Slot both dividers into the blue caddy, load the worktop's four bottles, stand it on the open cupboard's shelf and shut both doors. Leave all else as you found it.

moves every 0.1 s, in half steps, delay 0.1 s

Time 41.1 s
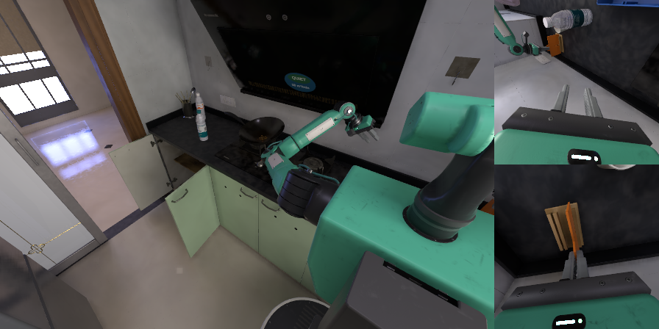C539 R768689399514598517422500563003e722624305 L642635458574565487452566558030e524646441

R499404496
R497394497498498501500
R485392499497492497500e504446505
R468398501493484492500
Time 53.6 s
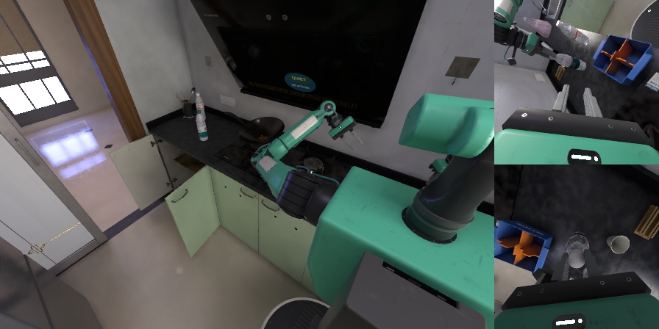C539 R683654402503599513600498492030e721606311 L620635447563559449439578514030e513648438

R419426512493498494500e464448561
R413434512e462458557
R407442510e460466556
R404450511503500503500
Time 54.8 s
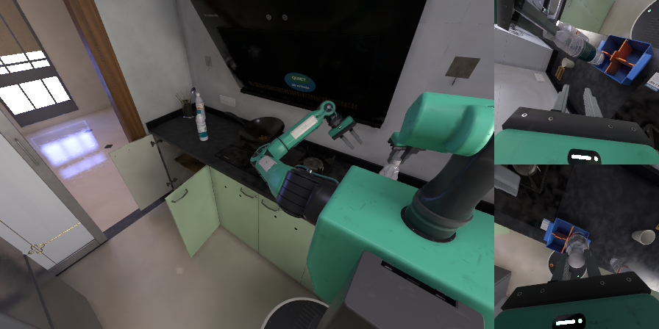C539 R639631409501599515600500492030e703592336 L620635447563559449439578514030e513648438

R500496496
R500498496
R504508499
R508520503
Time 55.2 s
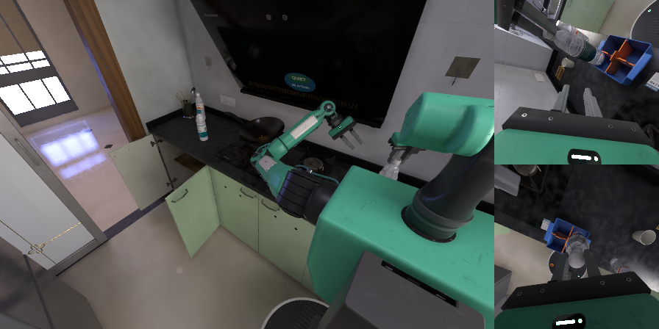C539 R639631409501599515600500492030e703593336 L620635447563559449439578514030e512648438

R506526504e504512499
R502526499
R496522491
R493522488
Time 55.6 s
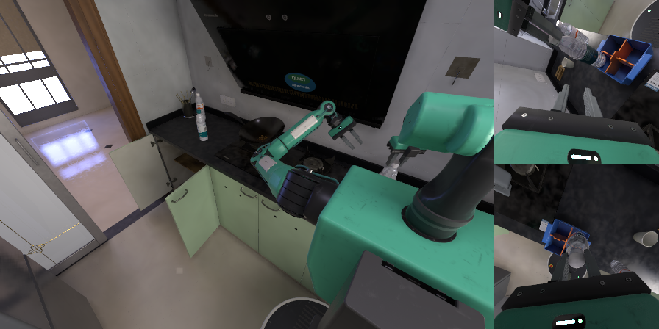C539 R640636410501599515600500492030e704594336 L620636447563559449439578514030e513648438

R494528490
R498540494
R502560499
R505580502
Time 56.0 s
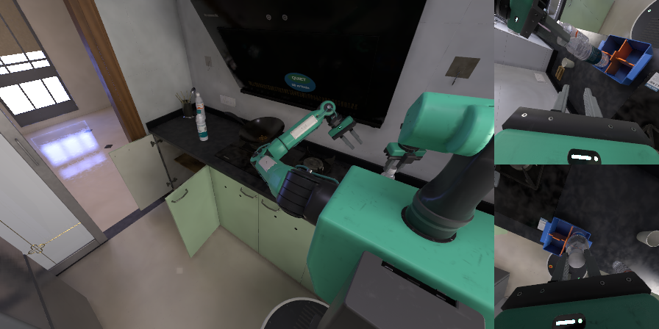C539 R639643409501599515600500492030e704598336 L620635447563559449439578514030e512648438

R503588501
R501584497e502542499
R500564496
R501542497
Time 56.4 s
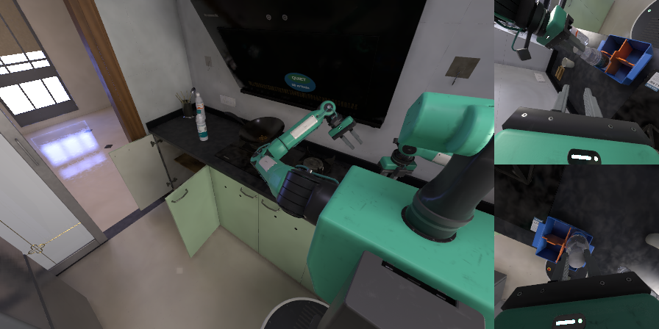C539 R639660410501599514600500492030e705607336 L620636447563559449439578514030e513648438

R499520498
hold
hold
R501504497
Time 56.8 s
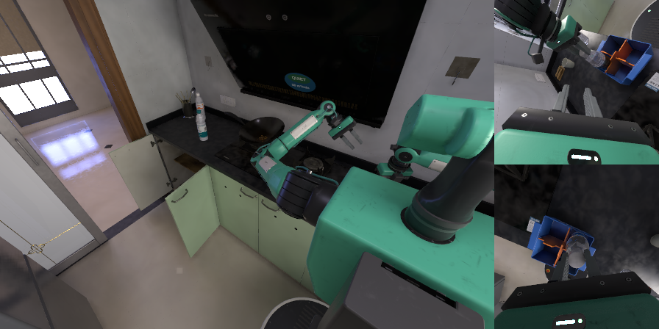C539 R639666410501599515600500492030e705610336 L620635447563559449439578514030e513648438

R501506497500500500528
hold
hold
hold
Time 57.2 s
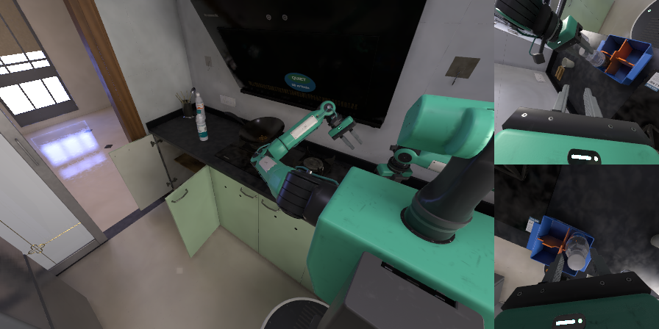C539 R639667410501599515600500492058e705611336 L620636447563559449439578514030e513649438

R500492496 L496498495500498500500
R500472496 L481502496496490506500
R500448494 L463504497492482512500
R501422487503506501500 L466502496493486509500
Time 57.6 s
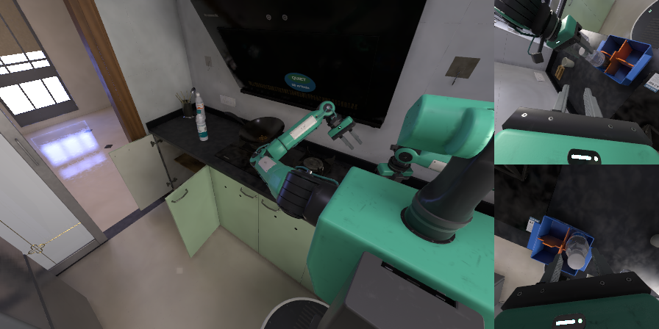C539 R639665410501599515600500492058e705610336 L619636447563559450437577511030e511648438

R508410477501516504500
R529436459501542508500
R551474438499570513500e545492440
R561496425498586518500
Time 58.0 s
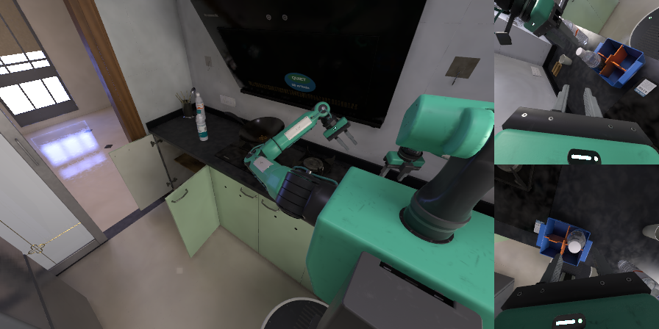C539 R643649404501599516596504472058e711603328 L614636447564560452434575504030e506647437

R560496423498588518500
R558498422498588516500
R559498424496588517500 L497498497
R559498424496590517500
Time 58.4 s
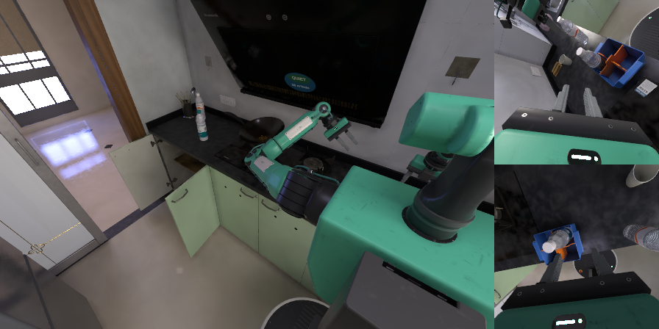C539 R654649390498599515565513425058e719604315 L614636447564560452434575504030e505647437

R559498424496590517500e534506405
R559498424496588517500e529504403
R559498424496588517500e524506401
R559498424493588516500e519506400
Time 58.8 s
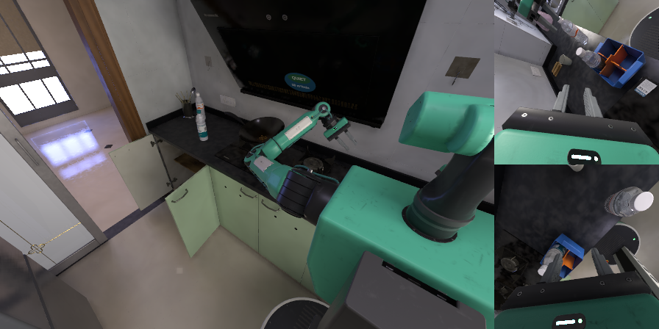C539 R668649373496599515497515401058e728606289 L614636447564560452434575504030e505647437

R559498426493588516500e513504401
R559498426493588516500e508504394
R557498426493588516500e502502399
R550496436494576513500e497500413
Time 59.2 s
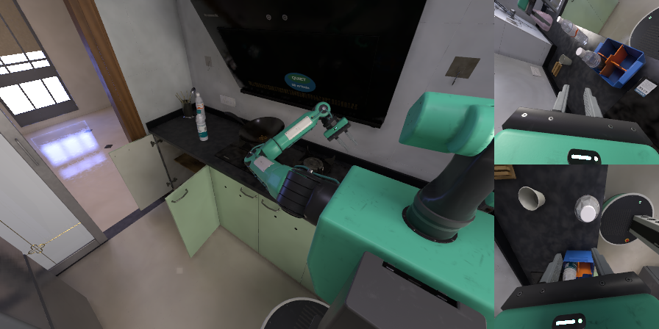C539 R681648358494599514437507422058e729607267 L614636447564560452434575504030e505647437

R538498449495560510500e496500433
R523498470497534508500e496500461
R508498488497514503500
hold
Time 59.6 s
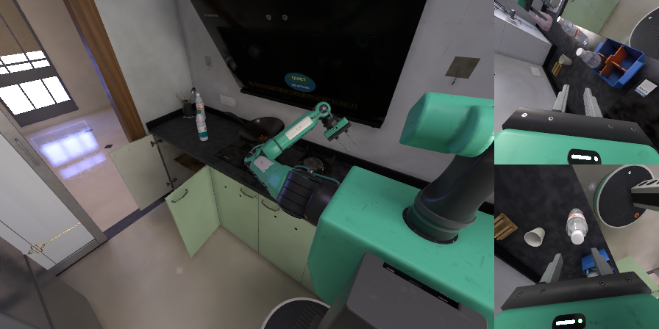C539 R688648349492599514413500450058e728607257 L614636447564560452434575504030e505647437

hold
hold
hold
hold
L497498499
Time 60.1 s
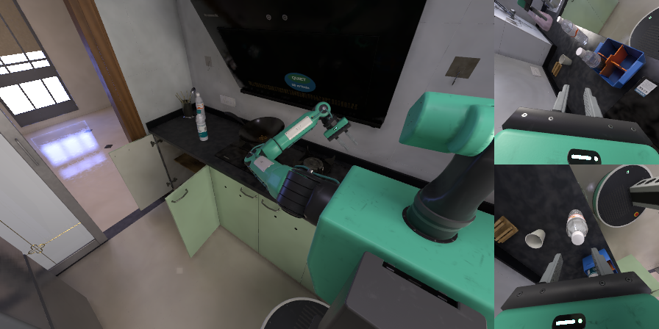C539 R688648349492599513413500450058e729607257 L614636447564560452434575504030e505647437

hold
L497498499
hold
hold
R499512492
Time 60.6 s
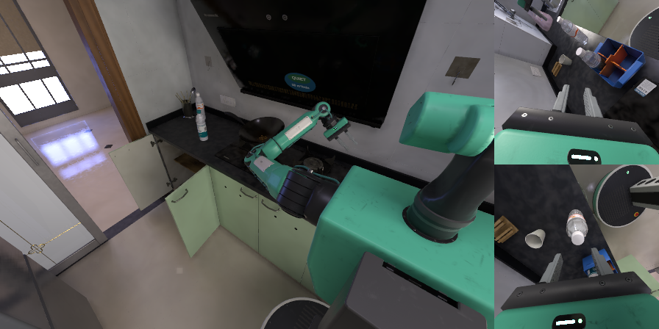C539 R688648349492599513413500450058e729607257 L614636447564560452434575504030e505647437

R497526486
R497538486
R498546488
R498550494
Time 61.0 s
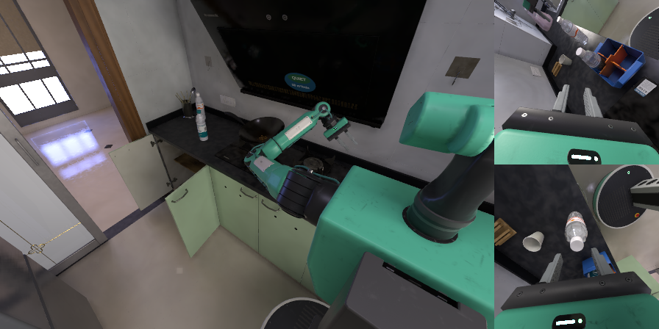C539 R688654347492599513413500450058e728609255 L614636447564560452434575504030e505647437

R496548501
R497540503
R496530501
R497516499
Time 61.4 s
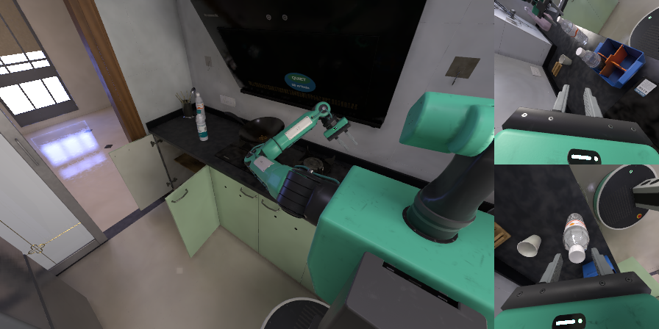C539 R687665348492599513413500450058e728613255 L614636447564560452434575504030e505647437

hold
R499500498
hold
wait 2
R499498498500498500460
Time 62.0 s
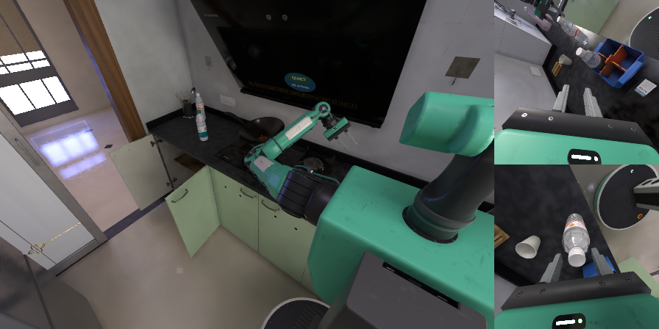C539 R687665348492599513413500450058e728614255 L614636447564560452434575504030e505647437

R499498498500498500460
R499498498500500500460
R499498498500500500467
hold
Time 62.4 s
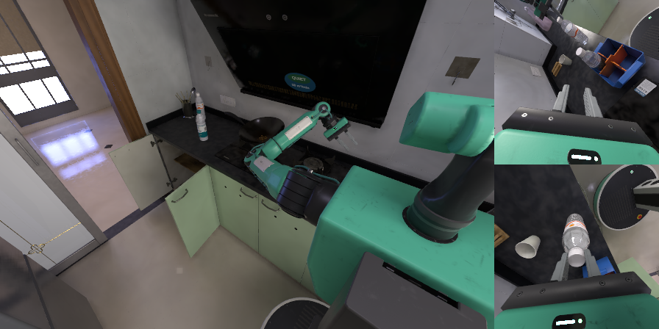C539 R687665347492599513414500450030e728614255 L614636447564560452434575504030e505647437

hold
R499488498
R497472499
R487450505501498504500
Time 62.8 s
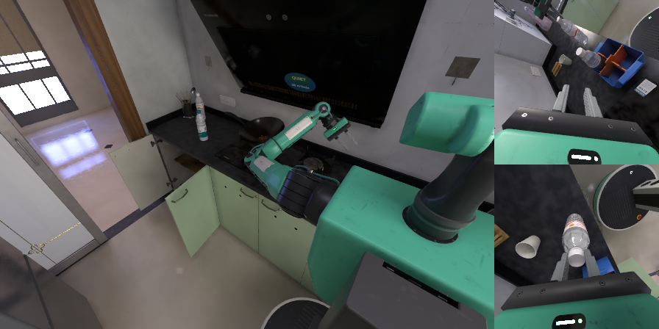C539 R687664348492599513414500450030e728613255 L614636447564560452433575504030e505647437

R467432515500494511500e505476535
R445424530497488520500e508476555
R425428544496482529500e507488579
R411436553496480534500e505494590
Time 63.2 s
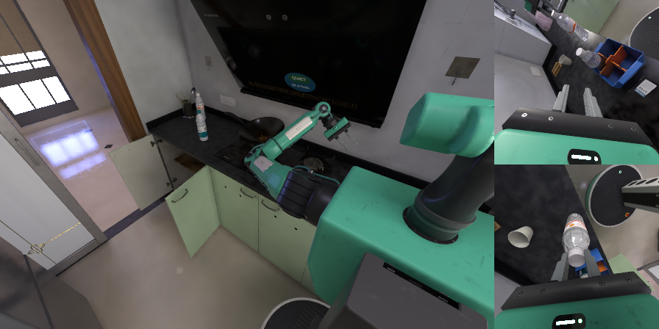C539 R680652352482598511417491445030e729610261 L614636447564560452434575504030e505647437

R408444557495480532500e500498601
R409444559497484527500e495492603
R409448559498488522500e489494605
R412448562499490520500e483492605
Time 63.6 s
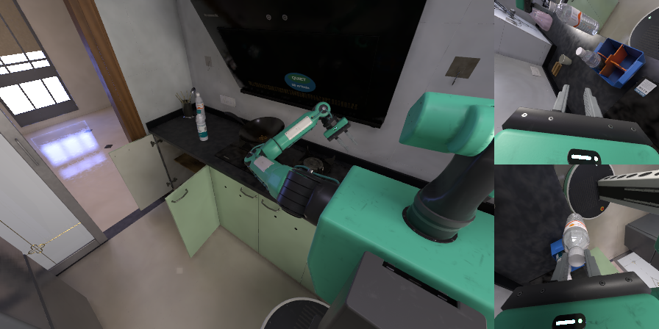C539 R659639366460592503430472435030e728607286 L614636447564560452434575504030e505647437

R415454563498492516500e477494607
R416458567e467486609
R418462570e463478604
R423466577502502499500e456476603
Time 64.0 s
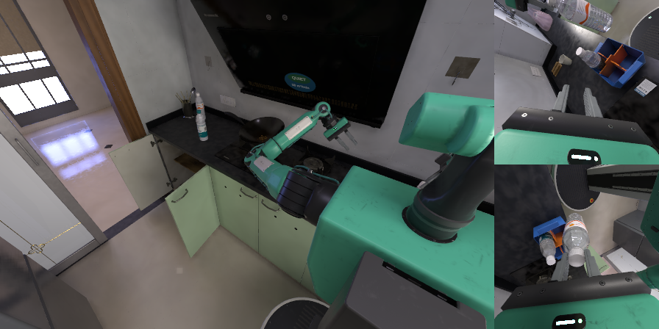C539 R641632381455589501434467432030e722604309 L614637447564560452433575504030e505648437

R428470581502506495500e450468599
R434482585502510489500e442462595
R443484591504512481500e432452595
R454492597505516474500e422448592
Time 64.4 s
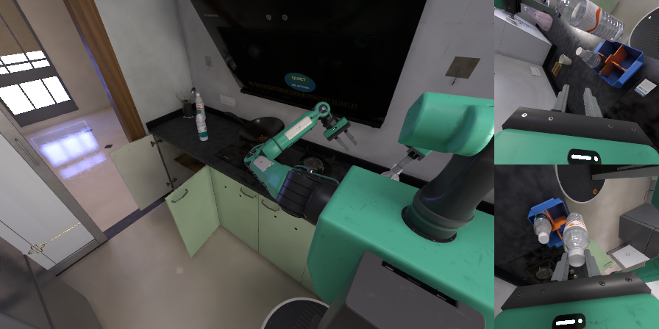C539 R627628399463593504428474436030e709595330 L614637447564560452434575504030e505647437

R464498602507522467500e413444587
R475504596508524465500e413446574
R486502580507522467500
R497500553506516476500 L500496496
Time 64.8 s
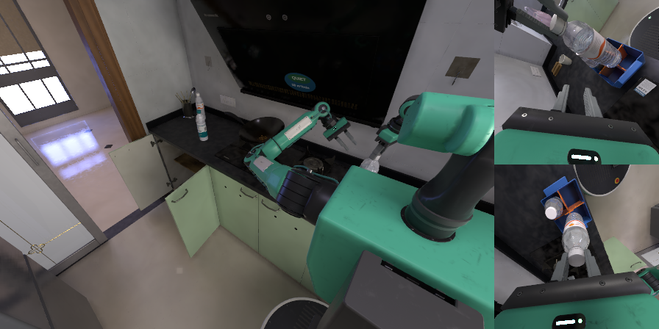C539 R620629418484598511416492446030e695586343 L614637447564560452434575504030e505647437

R502498523504508488500
hold
hold
hold
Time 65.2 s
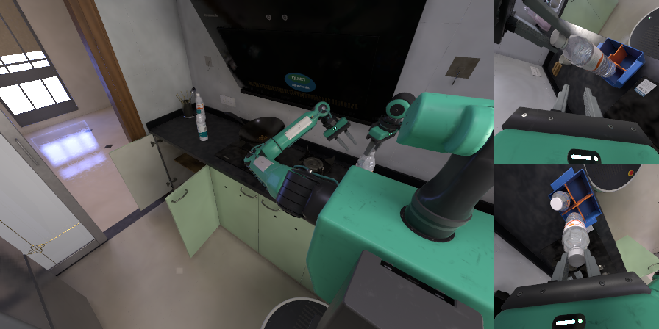C539 R620629423492599513413500450030e688582347 L614636447564560452434575504030e505647437

R500494496
R501496497
R503506503
R505518509
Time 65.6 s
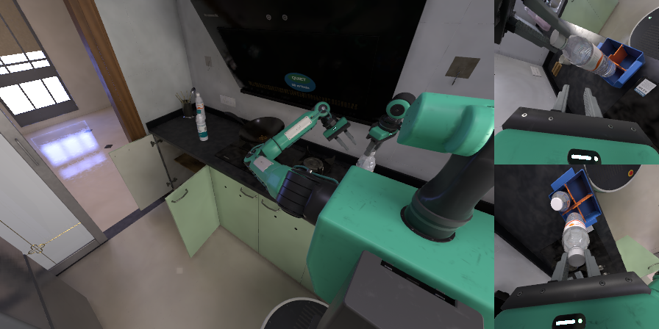C539 R620630423493599513413500450030e688583348 L614636447564560452434575504030e505647437

R502524506
R500522500
R496518491
R495518487
